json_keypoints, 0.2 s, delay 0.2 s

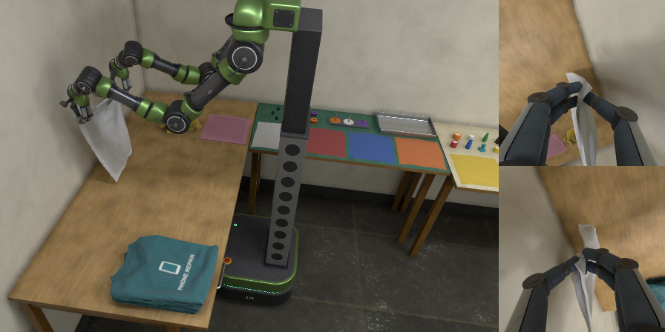R 679 -18 1181, 16 -5 -99, -95 28 -16, 2, tips 0 -9 142, 12 9 144, -12 11 145. L 746 215 1180, 16 -4 -99, 89 -43 16, 0, tips 0 6 143, 12 -8 145, -12 -7 144. Base. Camera -77 1452 2113, 8 -75 -65, -99 -14 5
{"right": {"points": [660.6, -12.9, 1299.9, 689.7, -21.6, 1183.2, 668.9, -15.4, 1179.7], "thumb": [0.0, -9.2, 142.3], "index": [11.5, 8.7, 144.3], "middle": [-11.5, 11.1, 145.2]}, "left": {"points": [727.4, 220.6, 1298.4, 755.1, 211.2, 1181.6, 737.3, 219.8, 1178.4], "thumb": [0.0, 6.2, 142.6], "index": [11.5, -7.6, 145.3], "middle": [-11.5, -7.2, 144.3]}, "base": [0.0, 0.0, 0.000]}

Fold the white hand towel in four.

{"right": {"points": [661.7, -17.0, 1284.0, 691.1, -24.9, 1167.5, 672.1, -19.8, 1164.0], "thumb": [0.0, 7.1, 134.0], "index": [11.5, -3.3, 139.1], "middle": [-11.5, -3.9, 138.9]}, "left": {"points": [719.4, 222.6, 1271.6, 748.5, 212.9, 1155.2, 730.7, 221.2, 1151.7], "thumb": [0.0, -11.0, 132.9], "index": [11.5, 7.8, 138.3], "middle": [-11.5, 5.5, 138.5]}, "base": [0.0, 0.1, 0.000]}
